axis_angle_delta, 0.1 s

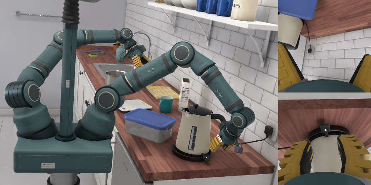R -123 -630 1027, 49 14 -86, -28 96 0, 41. L 407 -388 1229, -32 -57 -76, 86 -51 3, 87. Camera -1371 -18 1624, 94 -19 -28, -17 -98 10

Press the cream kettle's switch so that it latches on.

right position: -0.6 -0.2 0.4; rotation: -0.07 1.00 0.00 1.1; gripper: 8.2
left position: 0.0 0.0 0.0
